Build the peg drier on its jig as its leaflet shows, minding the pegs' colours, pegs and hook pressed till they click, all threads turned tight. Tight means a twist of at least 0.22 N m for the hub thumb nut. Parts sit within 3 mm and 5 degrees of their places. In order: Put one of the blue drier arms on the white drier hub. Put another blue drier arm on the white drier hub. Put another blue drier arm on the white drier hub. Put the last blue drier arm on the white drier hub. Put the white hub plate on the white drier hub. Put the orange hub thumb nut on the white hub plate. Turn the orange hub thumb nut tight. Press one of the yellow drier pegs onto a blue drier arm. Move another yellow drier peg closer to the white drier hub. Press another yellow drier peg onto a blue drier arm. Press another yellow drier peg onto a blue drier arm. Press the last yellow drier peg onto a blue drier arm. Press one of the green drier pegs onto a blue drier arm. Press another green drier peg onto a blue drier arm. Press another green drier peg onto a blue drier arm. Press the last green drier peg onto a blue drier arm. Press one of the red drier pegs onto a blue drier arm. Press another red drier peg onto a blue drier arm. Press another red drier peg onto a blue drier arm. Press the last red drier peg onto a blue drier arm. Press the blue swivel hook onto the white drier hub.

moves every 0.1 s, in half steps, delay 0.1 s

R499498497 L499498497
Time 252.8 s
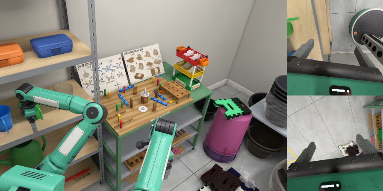C536 R531697397500600499459500591110e501658310 L368723476500600500541500409110e456676453

B501499501
B503497504
B507495509
B511492514
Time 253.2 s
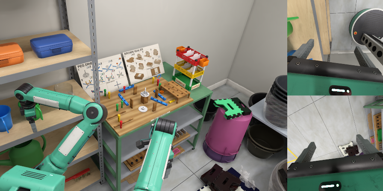C536 R531697398500600499458501591110e502658310 L368723476500600500542500409110e456676453

B514489518
B517486522
B521483526
B524481531
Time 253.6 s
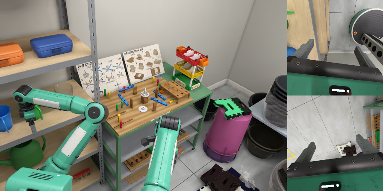C536 R536697403500600499453500588110e511658314 L368723471500600500547500412110e457676453

B527479535
B531476538
B534474543
B537472546
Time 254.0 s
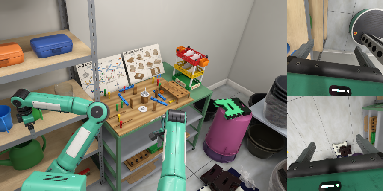C536 R543697414500600499443501582110e527658321 L369723463500600500557500418110e460676454

B540470550
B542468553
B544467556
B548465559
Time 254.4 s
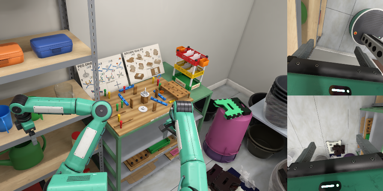C536 R552697429500600499431500573110e549658335 L373723451500600500569500427110e463676457

B550464562
B552462565
B554460567
B555460568
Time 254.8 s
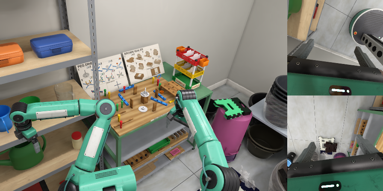C536 R559697451500600499419501558110e574658357 L379723438500600500581500442110e466676460

B556459570
B558458572
B559457574
B560457574
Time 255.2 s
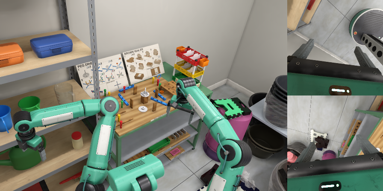C536 R562697478500600499407500537110e601658395 L390723423500600500593500463110e470676466

B561456575
B562456576
B562456576
B562456576
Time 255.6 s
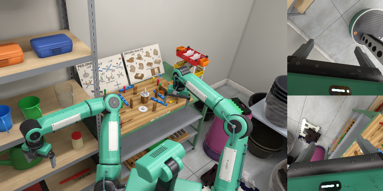C536 R559697505500600499401500515110e616658433 L404723412500600500599500485110e471676472

B561456576
B561456575
B560457574
B559457573
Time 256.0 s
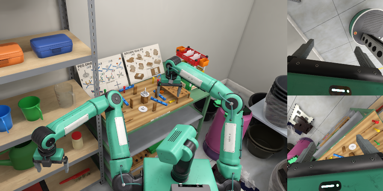C536 R551697527500600499400500495110e621658462 L418723405500600500600500505110e472676477

B558458572
B557459570
B554460568
B553461567
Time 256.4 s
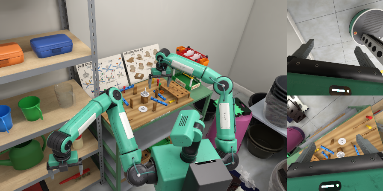C536 R538697548501600499403500474110e620658501 L434723401500600500596500526110e471676482

B551463564
B549464561
B547465558
B544467555
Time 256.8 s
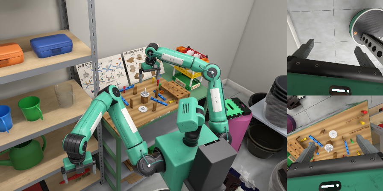C536 R520697566501600499411500454110e609658541 L450723400500600500589500546110e469676488

B542469552
B539471549
B536473545
B533475542
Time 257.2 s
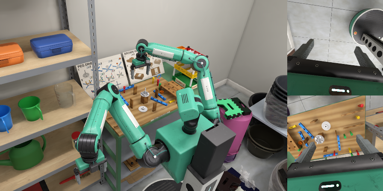C536 R508697575501600500418500443110e600658560 L460723401500600500582500558110e468676491

B530477538
B526479534
B523482529
B520484525
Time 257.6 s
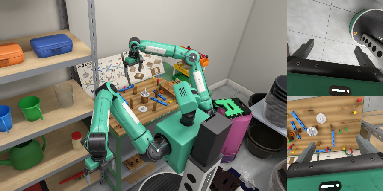C536 R496698581501600500425500434110e590658577 L469723403500600500575500566110e466676493

B516487521
B513490517
B510492512
B506495508
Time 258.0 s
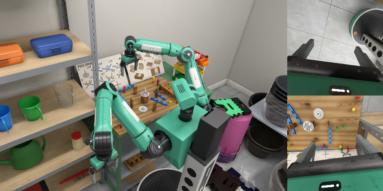C536 R490697584501600500429500430110e583658586 L473723404500600500571500571110e465676494

hold
hold
hold
hold
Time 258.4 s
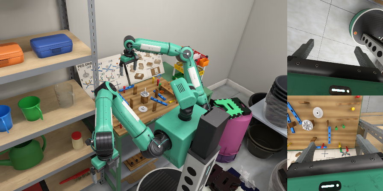C536 R489697584501600500430501429110e581658588 L474723404500600500570500571110e464676495

hold
R514512514500516500460
R527526525500536500460
R539542539500554500460e538502536
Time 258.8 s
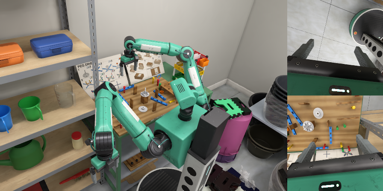C536 R490699586501600500424501435098e582658589 L473723404500600500570500571110e464676495

R546552548500566500460e544512553
R549558555499572502466e546524565
R549560555499572502500e545526562
R550558554500574500500e544526558
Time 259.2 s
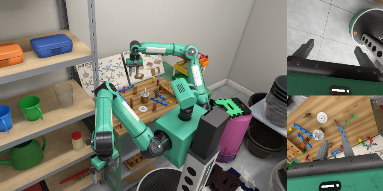C536 R500711597500600499402500479036e592659599 L474723405500600500570500571110e464676495

R549556551500574500500e541528554
R549558551500572500500e542530553
R548558553500572500500e541534550
R547558555500574500500e541536550
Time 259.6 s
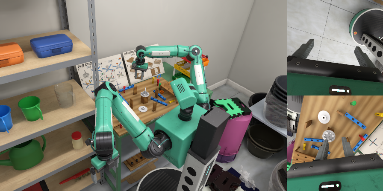C536 R510724608500600499406501533036e602665611 L474723404500600500570500571110e464676495

R549560555500574500500e541538548
R550558554500574500500e542542546
R549558551500574500500e542548546
R548558553500574500500e542548542
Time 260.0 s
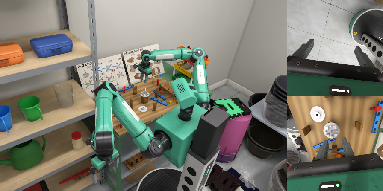C536 R521739621500600499443501582036e615676624 L474723405500600500570500571110e464676495

R547558555500572500500e541554544
R548558553500572500500e543562544
R548558553500574500500e542554536
R548558553500574500500e542554531
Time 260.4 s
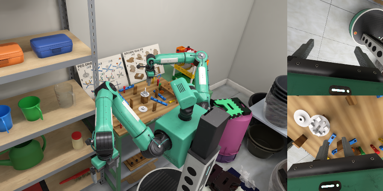C536 R530751631500600499488501599036e622685631 L474723405500600500570500571110e464676495

R548558553500574500500e542562531
R548560553500574500500e539560526
R548560553503574499500e539556521
R547558550503572499500e537552516
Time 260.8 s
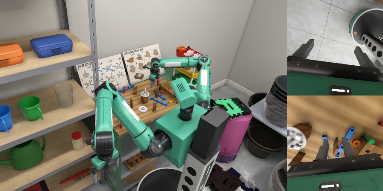C536 R540764643500600499542501591036e632697637 L474723405500600500570500571110e464676495

R545554550500568500500e535552514
R536542540500556500500e527548513
R526530527500540500500
R513514511502520501500
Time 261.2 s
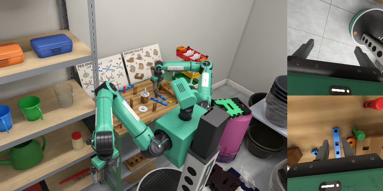C536 R549775653500600499578500562036e640709640 L474722405500600500570500571110e464676495

R506504502
R501498498
hold
hold
hold
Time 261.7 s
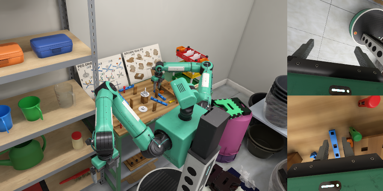C536 R550776654500600500581500558036e642710640 L474723405500600500570500571110e464676495

hold
R501496496
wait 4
L506498496
L513494494e496506500
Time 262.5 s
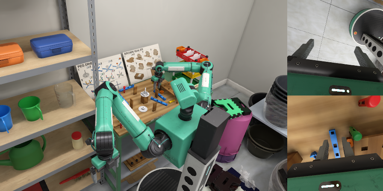C536 R550776654500600500581500558036e642710640 L474723405500600500570500571110e464676495

L522492493498498499500e492508499
L530488494496498499500e490510498
L536484495496498499500e488510498
L545482496497498497500e486512492
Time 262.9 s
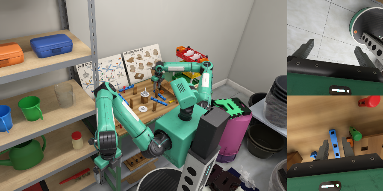C536 R550776654500600500581500558036e642710640 L478721404500600498570501572110e463676494

L553478497497498497500e485512490
L558476499495498496500e481516488
L564472506495498496500e479518488
L568470511493496495500e477520487
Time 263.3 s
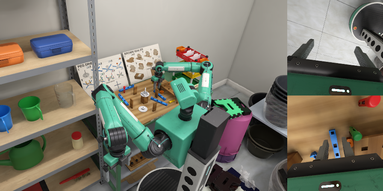C536 R550776654500600500581500558036e642710640 L490716404502600495568502573110e459679490

L570468518493496497500e476522484
L571468527493496497500e473524481
L572468536493496497500e473526481
L571470544491496496500e472528478
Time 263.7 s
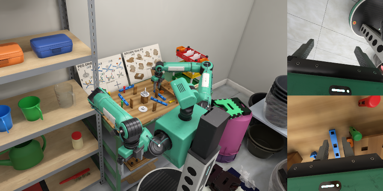C536 R550776654500600500581500558036e642710640 L503710408504599489567505574110e455682487

L567472554491498496500e471532476
L560472562489498496500e471532474
L552476570488498498500e471532474
L547478574486500497500e474528473
